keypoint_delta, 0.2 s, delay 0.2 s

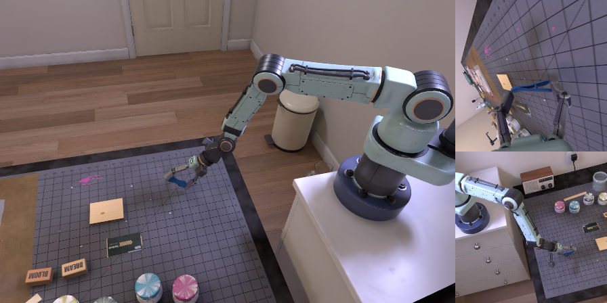R -93 765 619, -68 73 -12, 71 69 14, 64. Camera 821, 5 71 70, 100 -7 0

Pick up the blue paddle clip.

R519513452517517480459464585
